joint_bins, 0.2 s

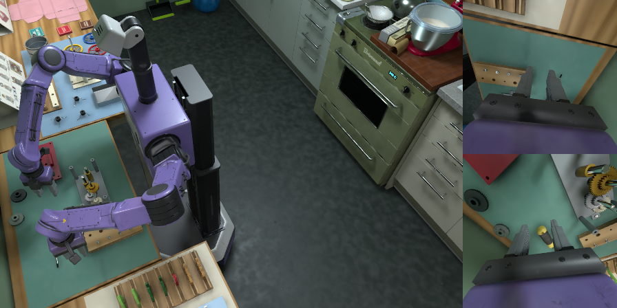R joints 126 3 51 87 -26 -70 12, 489 27 111, 1 4 -100, -92 39 0, 44. L joints 160 53 15 116 -38 -81 -35, 441 330 141, 0 0 -100, 100 0 0, 30. Torso joints 737. Base. Camera 229 988 1309, -28 -54 -79, -90 44 1

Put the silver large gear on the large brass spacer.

120 122 120 109 131 131 143 119 128 128 128 129 128 128 128 82 128 128 128 128
